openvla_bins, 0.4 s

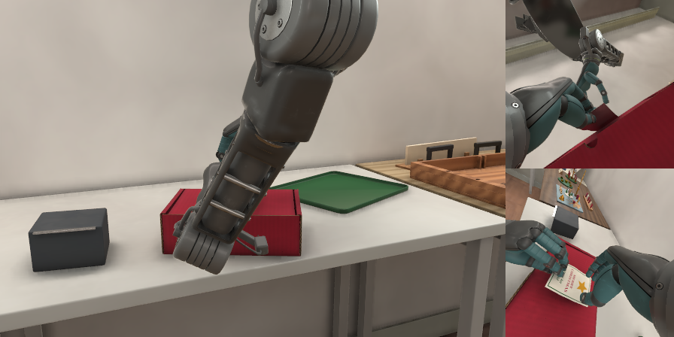R -21 5 920, 1 97 23, -97 -4 22, 34, tips 15 22 124, 21 72 125, 4 71 125, -13 72 121. L -38 43 861, 5 19 98, -7 98 -18, 0, tips 15 -42 124, 21 -53 125, 5 -53 125, -12 -50 121. Base. Camera 1145, -1 -97 -22

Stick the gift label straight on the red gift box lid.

117 144 124 128 128 128 91 128 128 128 128 128 128 128 128 128 128 128 128 128 134 128 128 128 128 0 128 128 128 128 128 128 128 128 128 128 128 128 128 128 128
